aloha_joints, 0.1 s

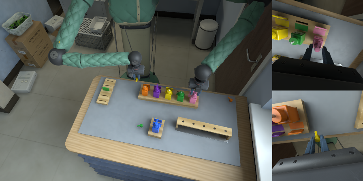R joints 57 29 -89 121 -123 92 97, 513 32 92, 0 0 -100, -10 -99 0, 18. L joints 94 64 -122 110 81 -63 37, 672 413 133, 0 0 -100, 19 98 0, 32. Torso joints 887. Base. Camera 1351 106 1159, -56 -6 -82, -3 100 -5
[1.648, 1.115, -2.126, 1.923, 1.420, -1.101, 0.645, 0.29, 0.992, 0.503, -1.552, 2.109, -2.151, 1.603, 1.696, 0.16, 0.887, 0.000, 0.000, 0.000]

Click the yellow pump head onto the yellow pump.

[1.649, 1.117, -2.126, 1.927, 1.416, -1.101, 0.649, 0.29, 1.084, 0.442, -1.590, 2.068, -2.076, 1.579, 1.301, 0.08, 0.887, 0.000, 0.000, 0.000]
